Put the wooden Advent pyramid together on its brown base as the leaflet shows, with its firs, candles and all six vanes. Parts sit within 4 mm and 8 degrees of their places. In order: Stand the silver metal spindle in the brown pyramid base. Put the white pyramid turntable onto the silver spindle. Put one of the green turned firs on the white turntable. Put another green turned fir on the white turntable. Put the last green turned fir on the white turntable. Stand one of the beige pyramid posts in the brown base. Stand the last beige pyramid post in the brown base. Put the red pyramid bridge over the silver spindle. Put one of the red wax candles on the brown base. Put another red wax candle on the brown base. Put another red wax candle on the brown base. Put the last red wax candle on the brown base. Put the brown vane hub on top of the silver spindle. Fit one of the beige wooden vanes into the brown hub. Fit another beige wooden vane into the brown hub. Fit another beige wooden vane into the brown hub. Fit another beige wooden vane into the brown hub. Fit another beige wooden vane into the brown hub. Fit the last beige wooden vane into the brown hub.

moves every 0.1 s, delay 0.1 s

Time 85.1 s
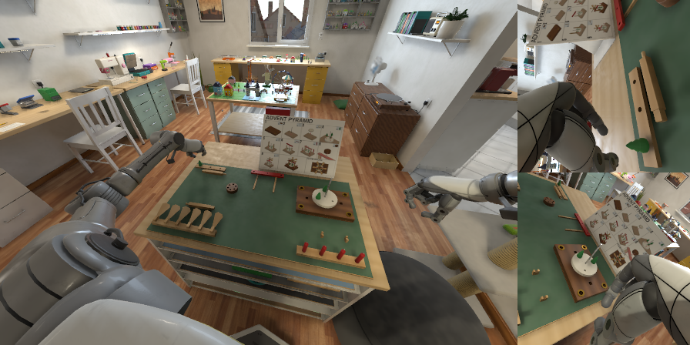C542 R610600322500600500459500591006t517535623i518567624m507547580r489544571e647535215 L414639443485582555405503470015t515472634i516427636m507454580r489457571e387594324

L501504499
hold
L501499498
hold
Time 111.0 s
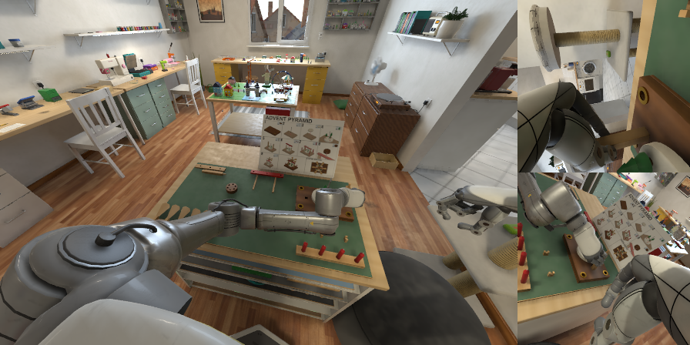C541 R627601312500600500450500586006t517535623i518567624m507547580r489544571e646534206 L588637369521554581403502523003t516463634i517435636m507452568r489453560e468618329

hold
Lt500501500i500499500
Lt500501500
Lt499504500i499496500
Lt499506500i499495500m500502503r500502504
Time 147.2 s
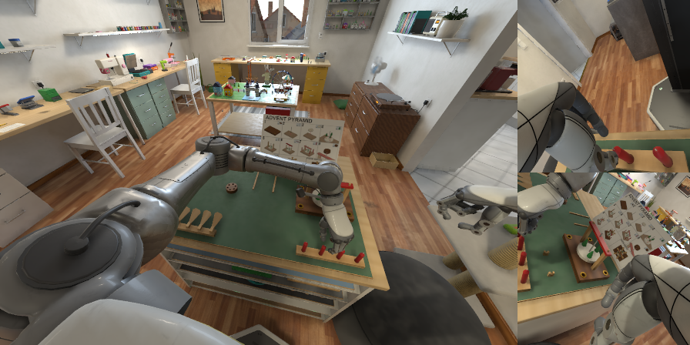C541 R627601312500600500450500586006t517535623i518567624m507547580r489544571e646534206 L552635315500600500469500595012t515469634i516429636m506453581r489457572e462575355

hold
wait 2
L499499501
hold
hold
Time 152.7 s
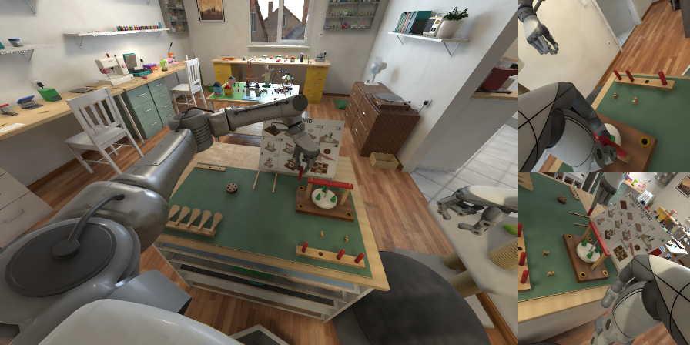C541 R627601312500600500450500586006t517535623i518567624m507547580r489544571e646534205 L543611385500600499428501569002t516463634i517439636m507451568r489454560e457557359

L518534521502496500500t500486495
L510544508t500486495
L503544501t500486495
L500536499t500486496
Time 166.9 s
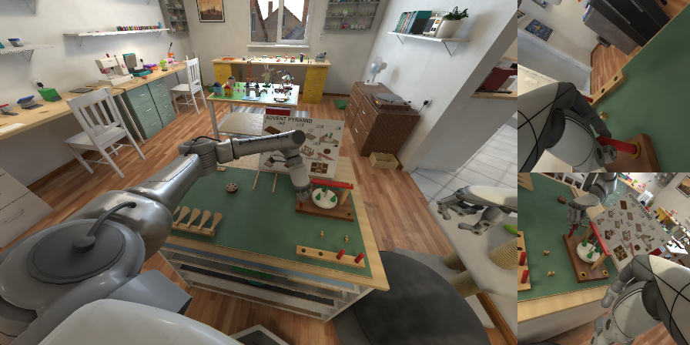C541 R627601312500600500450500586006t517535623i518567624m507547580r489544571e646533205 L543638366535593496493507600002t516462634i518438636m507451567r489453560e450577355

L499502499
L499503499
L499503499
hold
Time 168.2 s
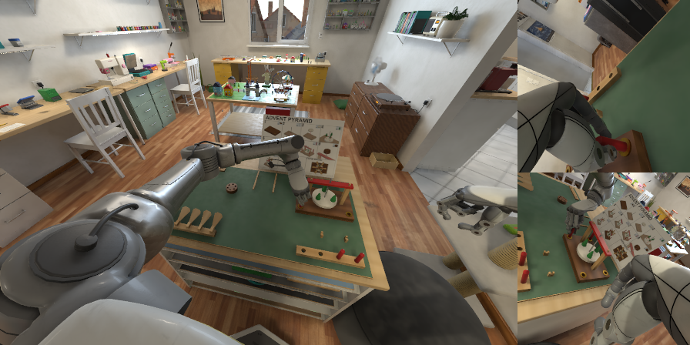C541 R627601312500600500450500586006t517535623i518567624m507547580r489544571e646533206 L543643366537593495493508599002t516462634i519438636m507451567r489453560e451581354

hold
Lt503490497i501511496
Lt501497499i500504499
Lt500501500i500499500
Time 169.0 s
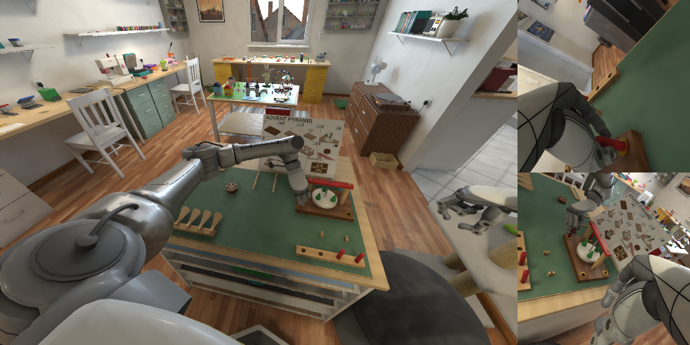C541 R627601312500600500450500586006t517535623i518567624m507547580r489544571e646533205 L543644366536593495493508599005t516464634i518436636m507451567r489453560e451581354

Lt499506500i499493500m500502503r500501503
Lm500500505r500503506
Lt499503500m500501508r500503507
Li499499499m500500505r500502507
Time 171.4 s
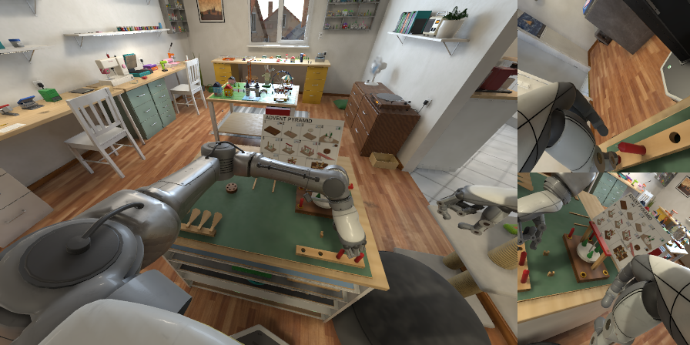C541 R627601312500600500450500586006t517535623i518567624m507547580r489544571e646533206 L566635312533594501494501600013t515470634i517428635m507453580r489456571e465579354

hold
hold
L498508501
L497517502500500499500
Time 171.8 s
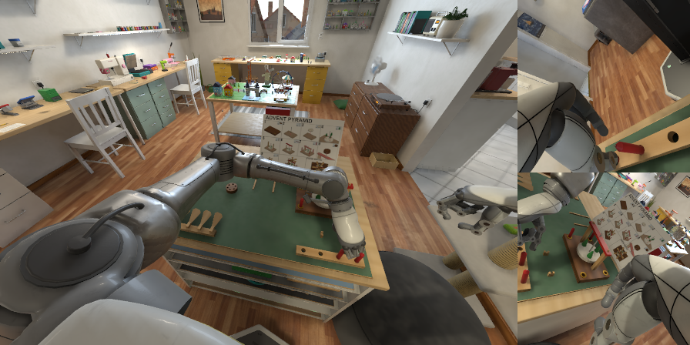C541 R627601312500600500450500586006t517535623i518567624m507547580r489544571e646533206 L566636312534594501494501600013t515470634i517428635m507453580r489456571e465580353

L497521501
L498519500
L499512500
hold
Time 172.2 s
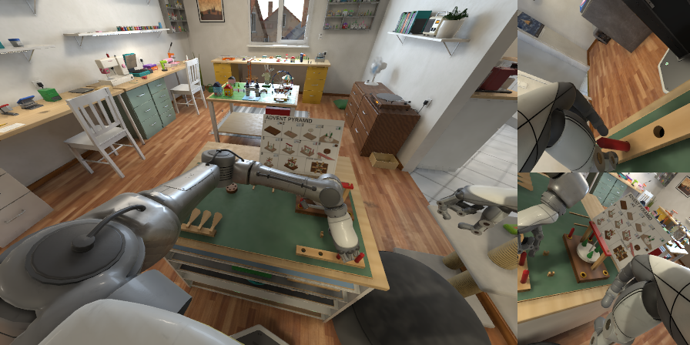C541 R627601312500600500450500586006t517535623i518567624m507547580r489544571e646533206 L565644313535594501494501600013t515470634i517428635m507453580r489456571e465585352

hold
Lt500499500
Lt501496500i500503500
hold
Lt501496500i500503500
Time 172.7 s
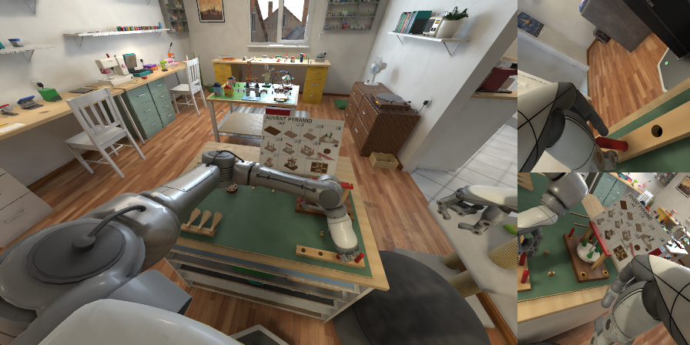C541 R627601312500600500450500586006t517535623i518567624m507547580r489544571e646533206 L565645313535594501494501600010t516468634i517430635m507453580r489456571e465585351

Lt501497500i500503500
Lt501497500i500503500
Lt501497500i500504500
Lt500497500i500504500
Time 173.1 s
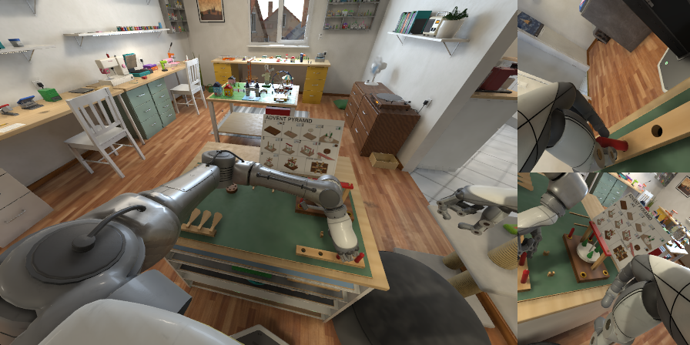C541 R627601312500600500450500586006t517535623i518567624m507547580r489544571e646533206 L565645313535594501494501600004t516464634i517433635m507453580r489456571e465585351

Lt500497500i500504500
Lt500499500i500501500
Lt500494498i501506498m500500499r500500499
Lt501489496i502511496m500500496r500500497
L499498499t501487495i502513495
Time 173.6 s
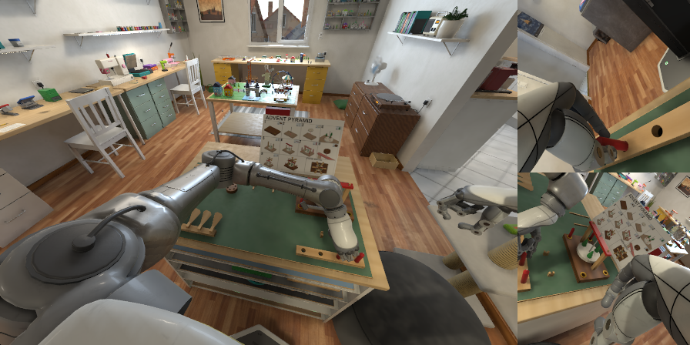C541 R627601312500600500450500586006t517535623i518567624m507547580r489544571e646533206 L565645313535594501494501600002t516462634i517435635m507453580r489456571e465585351

L499491499t501487496m500500497r500500497
L499484499t501487496m500500497r500500497
L498481500t501487496i502512496m500500497r500500497
L498482500t501487496m500500497r500500497
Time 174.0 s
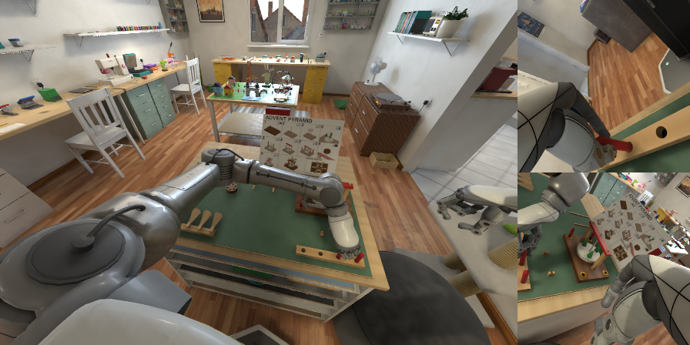C541 R627601312500600500450500586006t517535623i518567624m507547580r489544571e646533206 L565641313535594501494501600001t517461634i517437635m507452575r489456567e465584352

L499488500t501487496m500500497r500499497
Lt501487496m500500497r500499497
Lt501487496m500500497r500499497
Lt501487496m500500497r500499498
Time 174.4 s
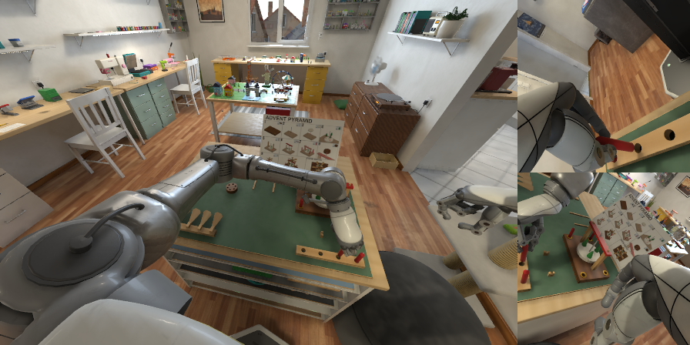C541 R627601312500600500450500586006t517535623i518567624m507547580r489544571e646533206 L565636313535594501494501600001t517461634i517436635m507452572r489456563e465581353

Lt501488496m500499497
L500493501t501488496r500498499
L502487505500498500500t501488496
L508481516500494500500t501487496e504487503
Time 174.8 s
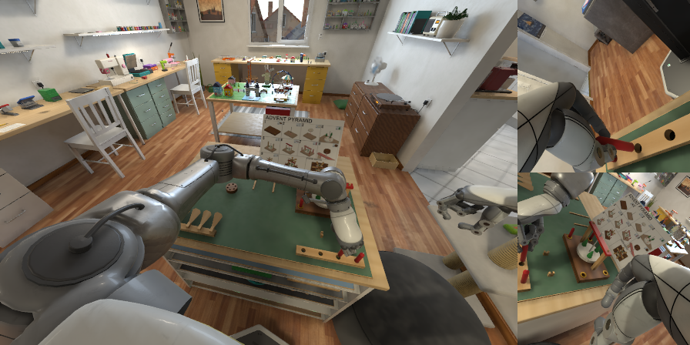C541 R627601312500600500450500586006t517535623i518567624m507547580r489544571e646533206 L566636313535594501494501600001t517461634i517436635m507451568r489454561e465581353

L515478527500490500500t501487496e506485503
L520480535499487499500t501488496e509488502
L523486539499485499500t501488496e510491501
L525491542500484499500t501488496
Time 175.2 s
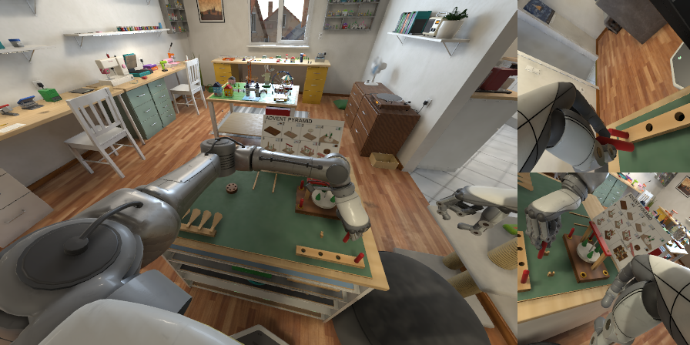C541 R627601312500600500450500586006t517535623i518567624m507547580r489544571e646533206 L572628323534594505481502598001t517461634i517436635m507451568r489453560e467576354

L525495543500484499500t501488496
L524500543500484499500t501488496
L524506541500484499500t501488496
L521515537501486499500t501488496
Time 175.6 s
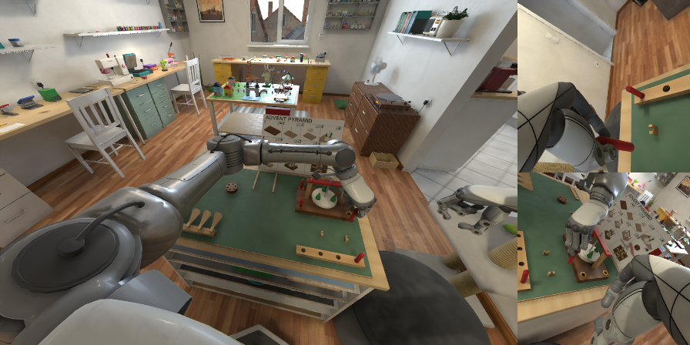C541 R627601312500600500450500586006t517535623i518567624m507547580r489544571e646533206 L583626342532594511459504591001t517461634i517436635m507451568r489453560e472574353

L517521530501489499500t501488496e520506492
L509520517501493499500t501488496e514506494
L502514506t501488496e507507496
L498509500t501488496e503507497
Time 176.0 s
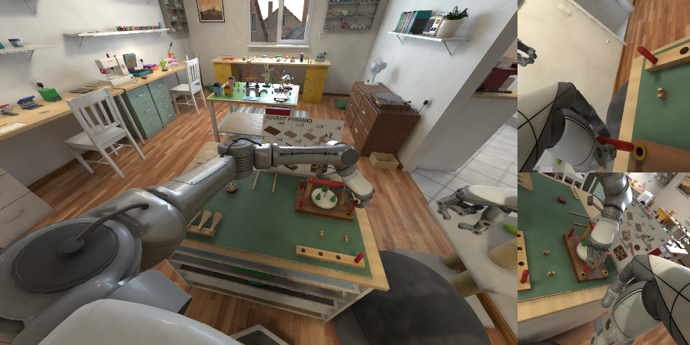C541 R627601312500600500450500586006t517535623i518567624m507547580r489544571e645533205 L591634355530594516445504583001t517461634i517436635m507451568r489453560e479576350

L498504499t501488496e503504498
Lt501488496e504503498
Lt501488496
Lt501488496
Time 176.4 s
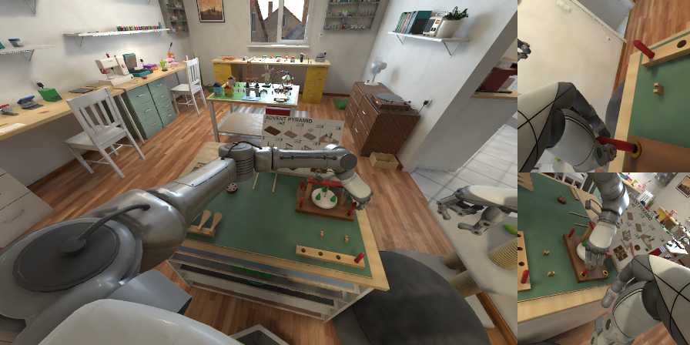C541 R627601312500600500450500586006t517535623i518567624m507547580r489544571e646533206 L591636355531594517444504583001t517461634i517436635m507451568r489453560e479578350

Lt501488496
Lt501488496
Lt501488496
Lt501488496
L498498500t501488496
Lt501488496
Lt501487496
L498499499t501487496
Lt501488496
L499500499t501488496
L499503500t501488496
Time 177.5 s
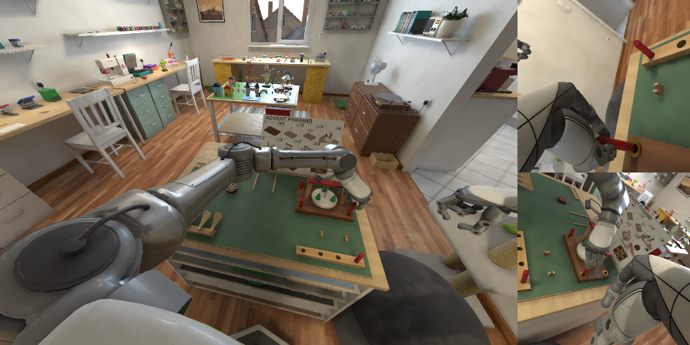C541 R627601312500600500450500586006t517535623i518567624m507547580r489544571e646533206 L591636355531594517444504583001t517461634i517436635m507451568r489453560e479578350

L499504500500500501500t501488496
L499502499t501488496
L499501498t501488496
L498502499t501488496
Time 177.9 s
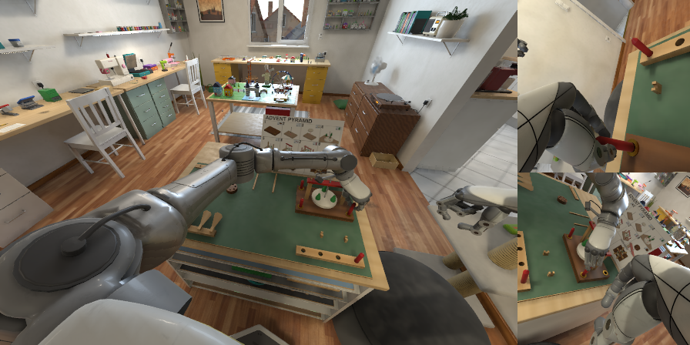C541 R627601312500600500450500586006t517535623i518567624m507547580r489544571e646533206 L591638355530594517444503583001t517461634i517436635m507451568r489453560e480578349

L498503499t501488496
L499502499t501488496
L499501499t501488496
Lt501488496
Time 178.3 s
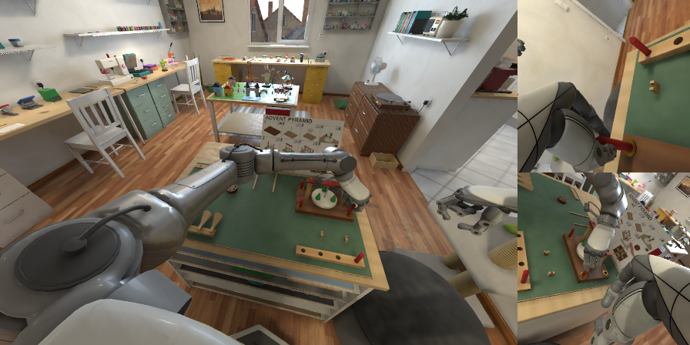C541 R627601312500600500450500586006t517535623i518567624m507547580r489544571e646533206 L591639355530594517444503583001t517461634i517436635m507451568r489453560e480579349

Lt501487496
Lt501487496
Lt501488496
L498501500t501488496
L498505500500500499500t501488496
L499507500t501488496
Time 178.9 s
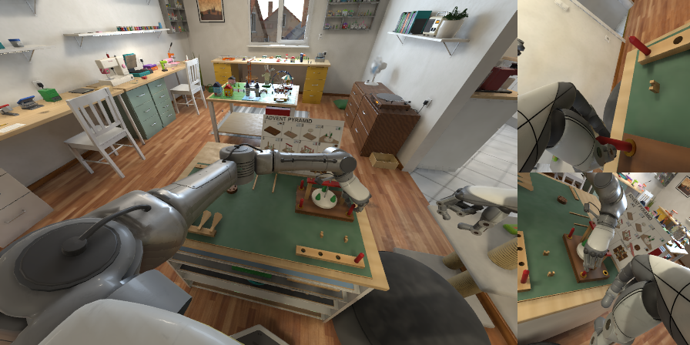C541 R627601312500600500450500586006t517535623i518567624m507547580r489544571e646533206 L591640355530594517444503583001t517461634i517436635m507451568r489453560e480580349

L499508500t501488496
L499506499t501487496
L498502499t501487496
Lt501488496
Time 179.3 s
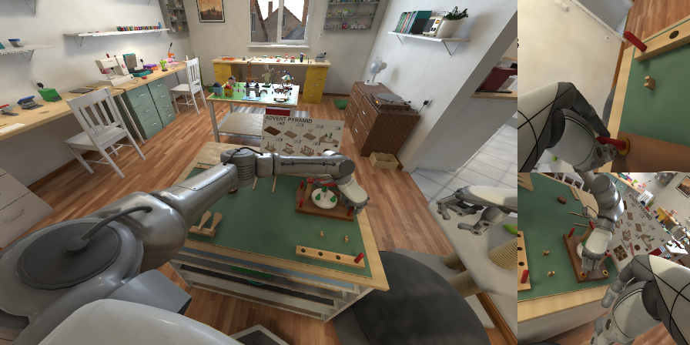C541 R627601312500600500450500586006t517535623i518567624m507547580r489544571e646533206 L591644355531594517444504583001t517461634i517436635m507451568r489453560e480582348

Lt501488496
Lt501488496
Lt500494498i501507498
Lt500499500i500501500
Lt500501500i500499500
hold
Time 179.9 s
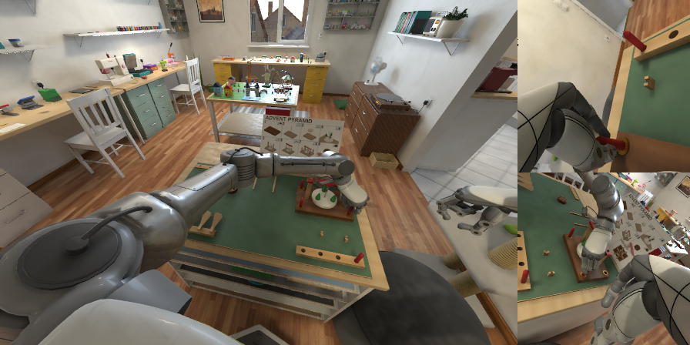C541 R627601312500600500450500586006t517535623i518567624m507547580r489544571e646533206 L591644355531594517444503583002t517462634i517436635m507451568r489453560e480582348

Lt500501500i500499500
Li500499500
Lt499505500i499495500m500500501
Lt499506500i499494500m500499504r500502505
Li499496500m500501507
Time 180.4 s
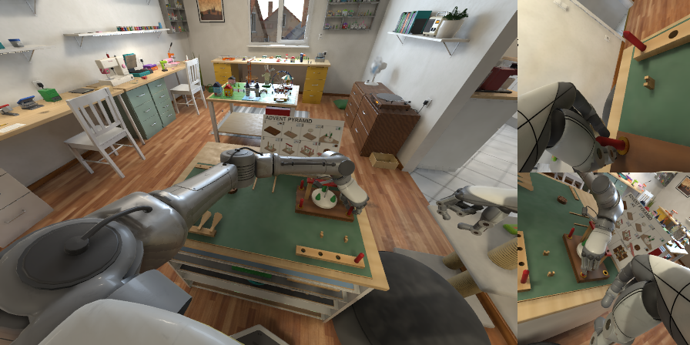C541 R627601312500600500450500586006t517535623i518567624m507547580r489544571e646533206 L591644355531594517444503583006t516464634i517433635m507451568r489453560e480582348

Lm500504506r500501506
L498495499t500501500m500501506r500501506
L495489497t500501500m500500506r500501505
L492479493499499501500m500499504r500501504
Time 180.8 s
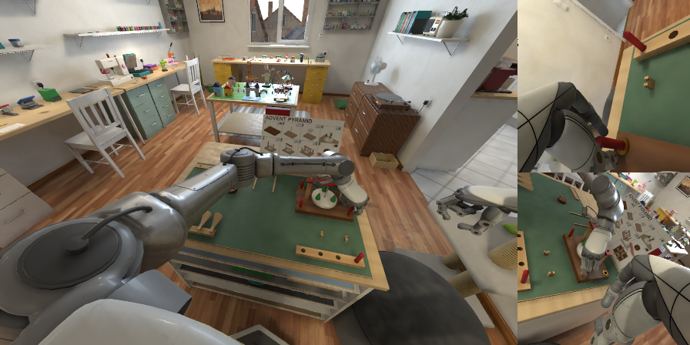C541 R627601312500600500450500586006t517535623i518567624m507547580r489544571e646533206 L591643355531594517444503583012t515469634i516428635m507454575r489455567e480582348

L489470487497497502500
L489469481495495505500m500500501e493480509
L491476475491492508500
L494482471489491510500
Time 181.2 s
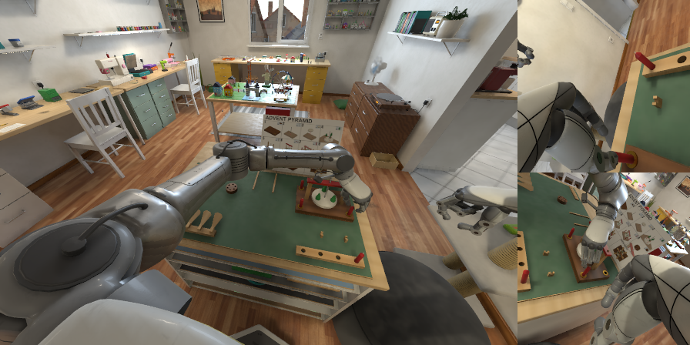C541 R627601312500600500450500586006t517535623i518567624m507547580r489544571e646533205 L587632350527595515440504580013t515470634i516428635m507453579r489456571e475576352

L495487469489490511500
L496490468489489511500
L495493468488489511500
L495495468488490511500
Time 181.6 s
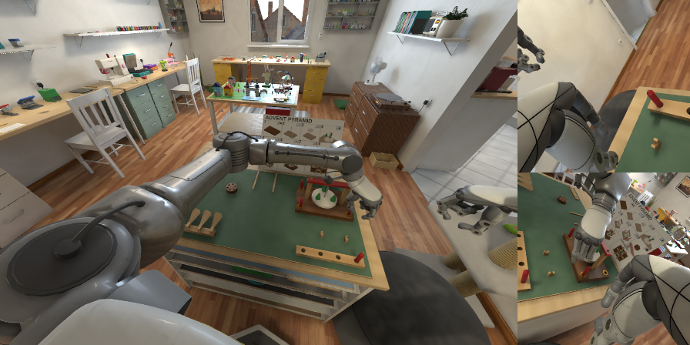C541 R627601312500600500450500586006t517535623i518567624m507547580r489544571e646533206 L584627337510599502428506569013t515470634i516428635m507453580r489456571e476571353

L496497467489490510500
L497500467489490510500e510500497
L498503467489490511500e510500496
L497508468489490510500e509504496
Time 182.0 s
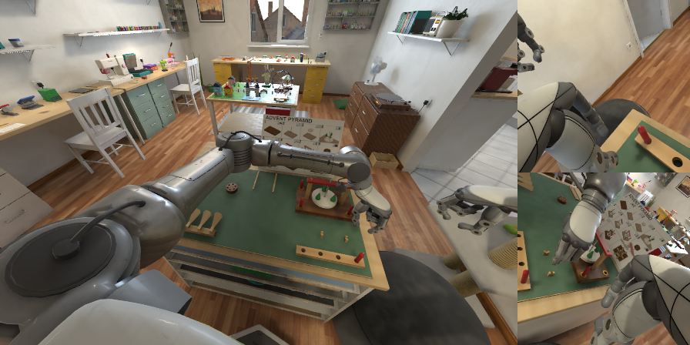C541 R627601312500600500450500586006t517535623i518567624m507547580r489544571e646533206 L582626323495599486418504557013t515470634i516428635m507453580r489456571e479570352

L497515471490491509500e506511495
L496519478492493507500
L498518488
L498512497499499501500
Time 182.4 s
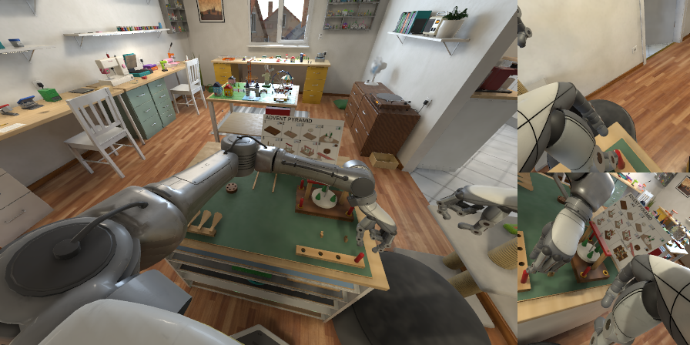C541 R627601312500600500450500586006t517535623i518567624m507547580r489544571e646533206 L581631310484594471411499545013t515470634i516428635m507453580r489456571e481573351

L498506499
hold
hold
hold
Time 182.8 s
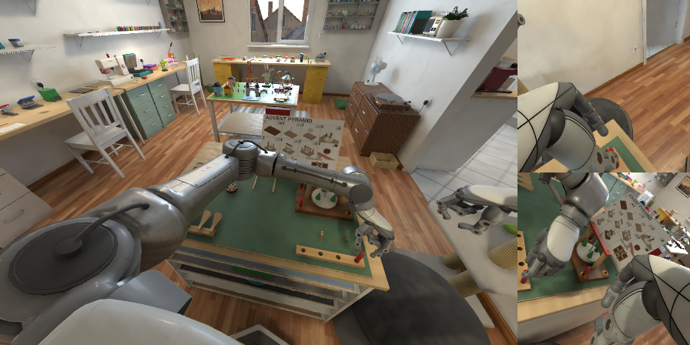C541 R627601312500600500450500586006t517535623i518567624m507547580r489544571e646533206 L581635309483594470410498544013t515470634i516428635m507453580r489456571e482575350

L498507501500500499500
L498517502
L498521501500500499500
L499519500
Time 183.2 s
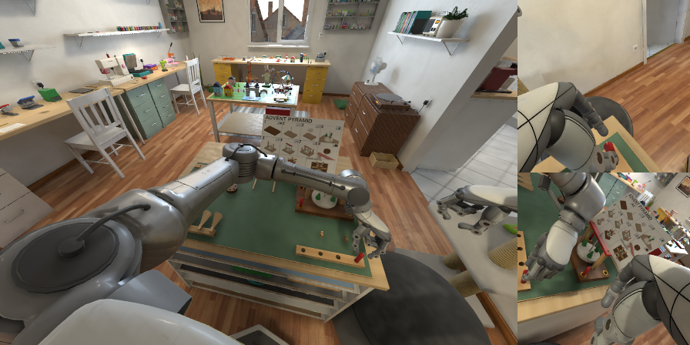C541 R627601312500600500450500586006t517535623i518567624m507547580r489544571e646533206 L581640310484594470410499544013t515470634i516428635m507453580r489456571e481578349

L499512500
hold
hold
Lt500499500i500502500
Lt501496500i501505500
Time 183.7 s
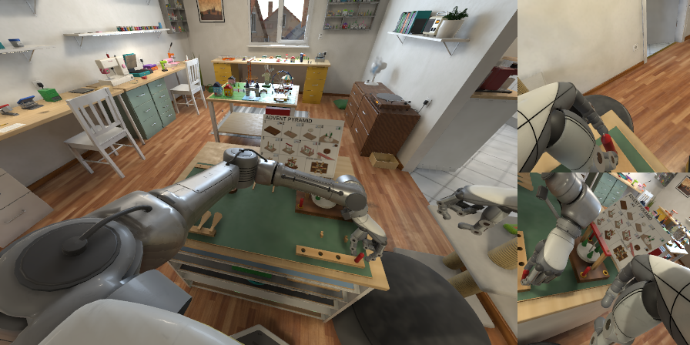C541 R627601312500600500450500586006t517535623i518567624m507547580r489544571e646533206 L581644310484594470410499544013t515470634i516428635m507453580r489456571e481581348

hold
Lt500496500i500505500
Lt501497500i500505500
Lt500497500i500505500
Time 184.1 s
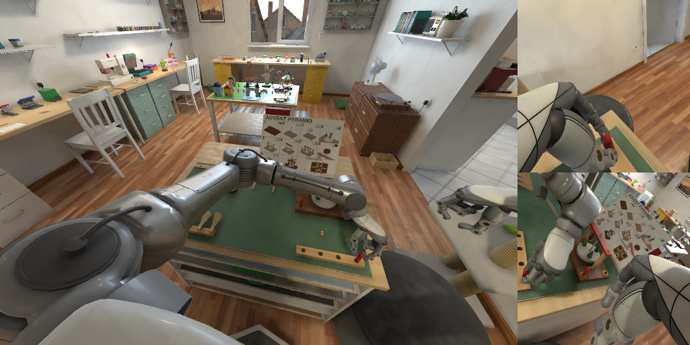C541 R627601312500600500450500586006t517535623i518567624m507547580r489544571e646533206 L581644310484594470410499544006t516466634i517433636m507453580r489456571e481581348

Lt501497500i501506500
Lt500499500i500503499
Lt500493498i501507497m500500499r500500498
Lt501487496i502512495m500500496r500500497
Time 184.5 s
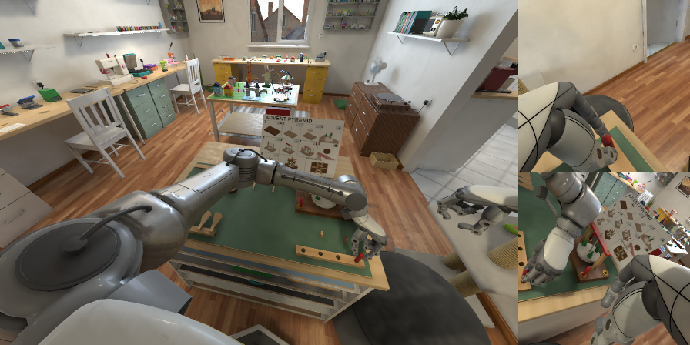C541 R627601312500600500450500586006t517535623i518567624m507547580r489544571e646533206 L581644310484594470410499544003t516465635i517437636m507453580r489456571e481581348

L498498499t501485495i502513495r500500497
L498491499t501486495m500500496r500500497
L499484499t501486496m500500497r500500497
L499481500t501487496m500500497r500500497
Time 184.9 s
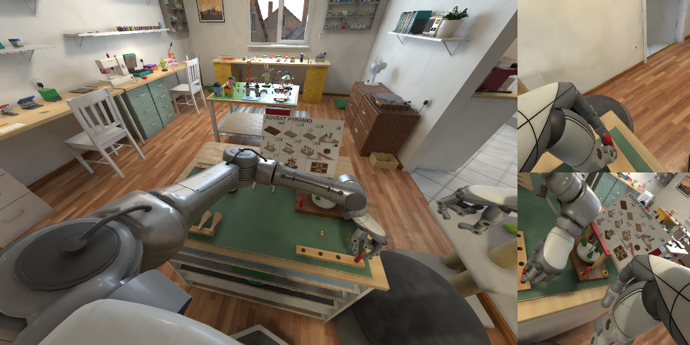C541 R627601312500600500450500586006t517535623i518567624m507547580r489544571e646533206 L581643310484594470410499544001t516463634i517438635m507453576r489456568e481581348

L499481500t501487496m500500497r500500497
L499488499t501487496m500500497r500499497
Lt501487496m500500497r500499497
Lt501487496m500500497r500499497
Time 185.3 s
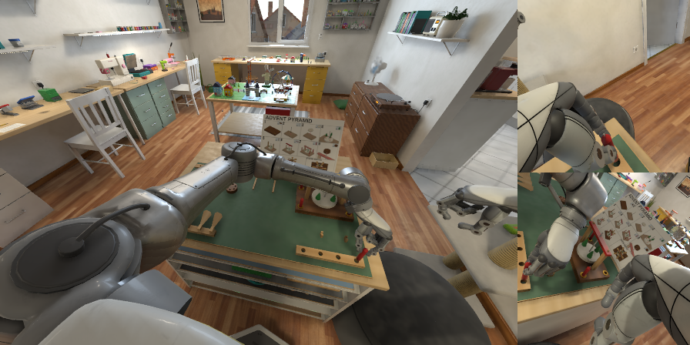C541 R627601312500600500450500586006t517535623i518567624m507547580r489544571e646533206 L581636310484594470410499544001t516463634i517438635m507453572r489456564e481577350

Lt501487496m500500497
L499498500t501487496m500499498r500499498
L502494501500499500500t501487496m500499498
L507488503500497500500t501487496r499499499e507491500
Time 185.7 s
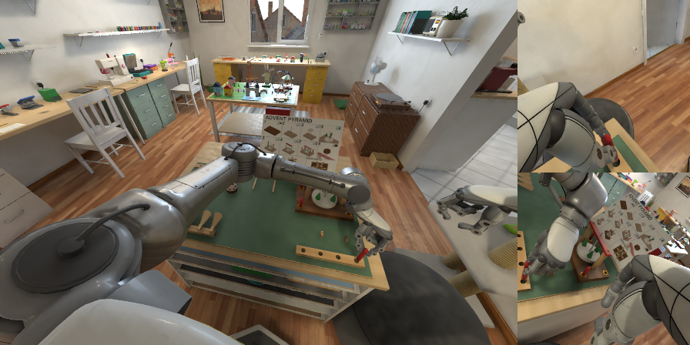C541 R627601312500600500450500586006t517535623i518567624m507547580r489544571e646533206 L581636310484594470410499544002t516463634i517438635m507452569r489455561e481577350

L517481511500493500500t501487496
L524475520500489500500t501486496
L525474528500485500500t501486496
L522475534501482500500t501487496
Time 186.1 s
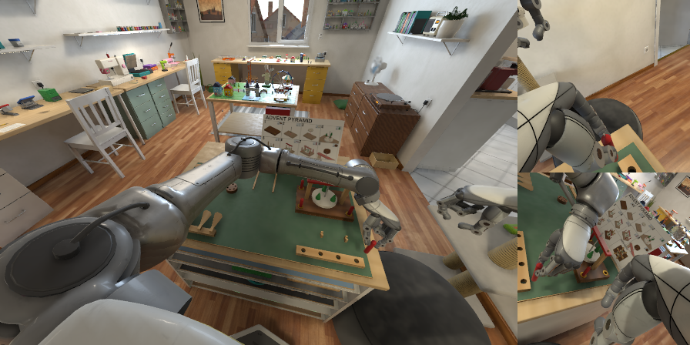C541 R627601312500600500450500586006t517535623i518567624m507547580r489544571e646533206 L588629315487594468407499536002t516463634i517438635m507452568r488454560e485572349

L518476538501481499500t501487496
L516477542500481499500t501487496e505485501
L513480544500481500500t501487496e505483501
L511482544501481500500t501487496
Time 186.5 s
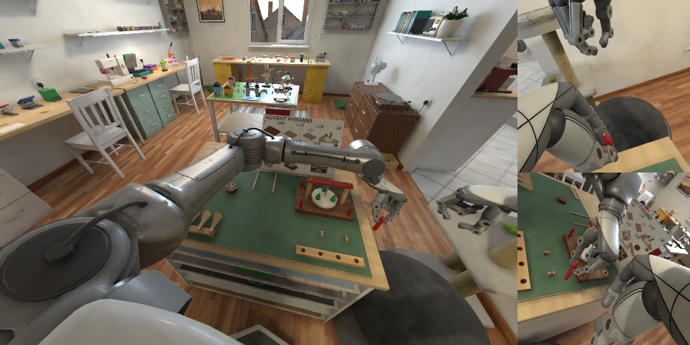C541 R627601312500600500450500586006t517535623i518567624m507547580r489544571e646533206 L598619331495594465400499509002t516463634i517438635m507452568r488454560e487565350

L509483545501481500500t501486496
L506485547501481499500t501486496
L503488548501481499500t501486496
L500490549501481500500t501487495
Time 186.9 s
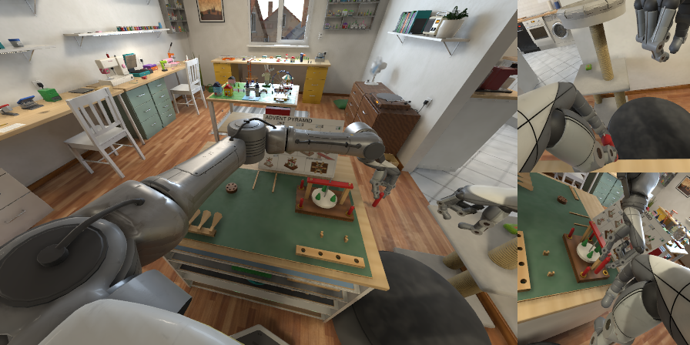C541 R627601312500600500450500586006t517535623i518567624m507547580r489544571e646533206 L603612350504594465402498482002t516463634i517438635m507452568r488454560e488560350

L497494548501481500500t501487495e504493499
L492498548501482500500t501487495
L484506546501483500500t501487496
L479515540501486500500t501487496
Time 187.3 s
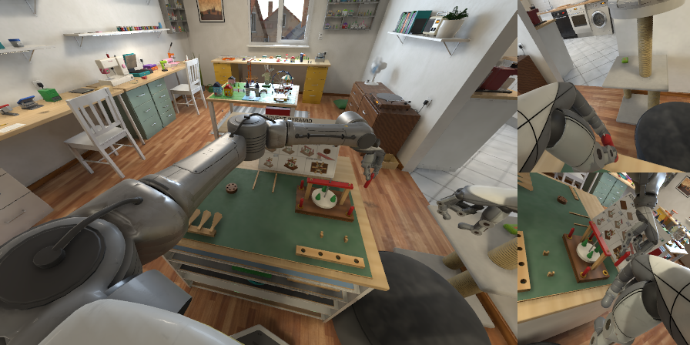C541 R627601312500600500450500586006t517535623i518567624m507547580r489544571e646533206 L603610371513594468410497456002t516463634i517438635m507452568r488454560e488557351

L482530526501491500500t501487496
L490542511t501486496
L496544501t501486496e507524493
L498538499t501486496
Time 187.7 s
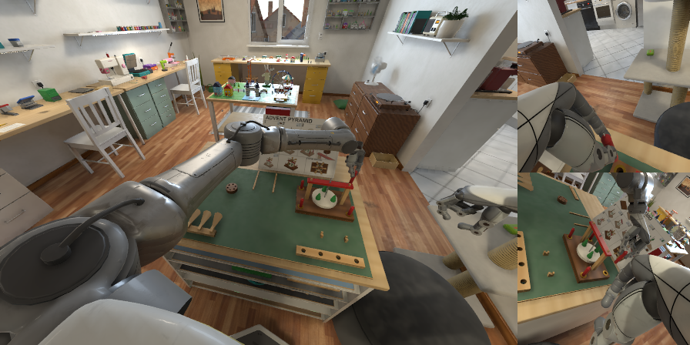C542 R627601312500600500450500586006t517535623i518567624m507547580r489544571e646533205 L598622383517594470417497444002t516463634i517438635m507452568r488454560e485564351

L499526498t501487496
L498517498t501487496
L498508499500499499500t501486496
L498504499t501486496
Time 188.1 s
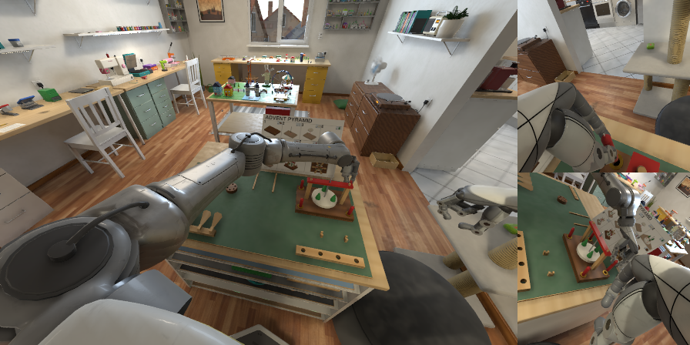C541 R627601312500600500450500586006t517535623i518567624m507547580r489544571e645533205 L597634383517594471417497444002t516463634i517438635m507452568r488454560e487570349

Lt501486496
Lt501486495
Lt501486495
Lt501486495
